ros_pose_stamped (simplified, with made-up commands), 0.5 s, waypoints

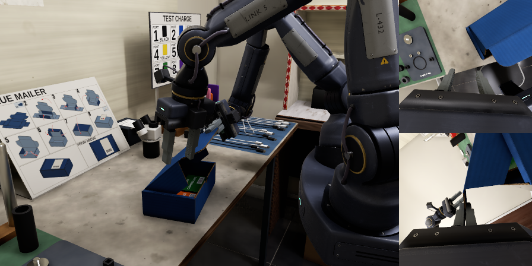R 427 -30 178, 19 98 -9, -46 0 -89, 2. L 438 208 204, 17 -2 -99, -58 -81 -8, 48. Base. Camera 233 802 469, 25 -91 -33, -96 -27 1
right_pose: {position: {x: 0.4270, y: -0.0297, z: 0.1777}, orientation: {x: -0.700, y: 0.238, z: 0.092, w: 0.667}}
right_gripper: {position: 0.0023}
left_pose: {position: {x: 0.4384, y: 0.2080, z: 0.2045}, orientation: {x: -0.948, y: 0.305, z: -0.083, w: 0.016}}
left_gripper: {position: 0.0480}
base: {forward: 0.0000, left: 0.0000, turn_left: 0.000}

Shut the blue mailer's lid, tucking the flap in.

right_pose: {position: {x: 0.4235, y: -0.0295, z: 0.1569}, orientation: {x: -0.700, y: 0.042, z: -0.107, w: 0.705}}
right_gripper: {position: 0.0003}
left_pose: {position: {x: 0.4491, y: 0.1290, z: 0.2418}, orientation: {x: -0.789, y: 0.614, z: -0.021, w: 0.015}}
left_gripper: {position: 0.0595}
base: {forward: 0.0000, left: -0.0001, turn_left: 0.000}
